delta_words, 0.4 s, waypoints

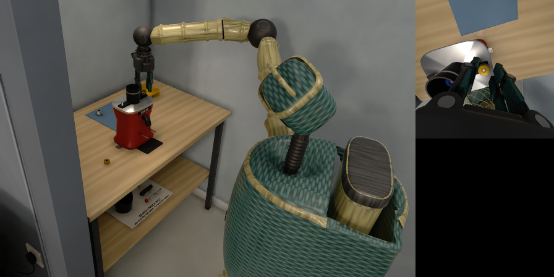R -210 745 1427, 0 100 0, 91 0 42, 31. Base. Camera 991, 6 57 82, 99 -10 0

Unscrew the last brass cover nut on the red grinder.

R left 1 down 14 near 2 cw 43 B500500500
